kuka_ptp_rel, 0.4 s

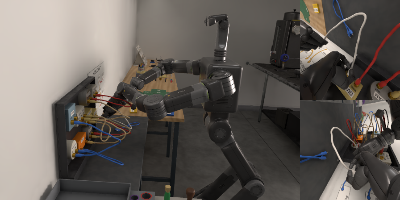R joints 81 47 -99 96 71 -19 -48, 573 -133 955, 72 1 -69, -1 100 0, 0, tips 16 37 106, 19 54 109, 7 45 63, -10 43 56, -22 42 51. L joints 71 14 -77 76 45 -63 -52, 616 18 949, 71 36 -60, 1 86 51, 0, tips 22 -37 107, 19 -55 107, 7 -45 63, -10 -44 56, -22 -42 51. Torso joints 347. Base. Camera 309 1445 1513, 3 -96 -29, -100 -4 4

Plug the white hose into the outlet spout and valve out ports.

R: PTP_REL {A1 0.00, A2 -0.12, A3 -0.04, A4 -0.18, A5 0.16, A6 0.02, A7 -0.12}
R: GRIP(0.1)
L: PTP_REL {A1 0.22, A2 -0.98, A3 0.47, A4 -4.15, A5 1.40, A6 1.80, A7 -2.81}
L: SET_thumb({thumb_x 1.3, thumb_y -5.2, thumb_z -4.6})
L: SET_index({index_x 0.9, index_y 4.0, index_z -3.5})
SET_base({forward -0.4, left 0.0, turn_left 0.00})
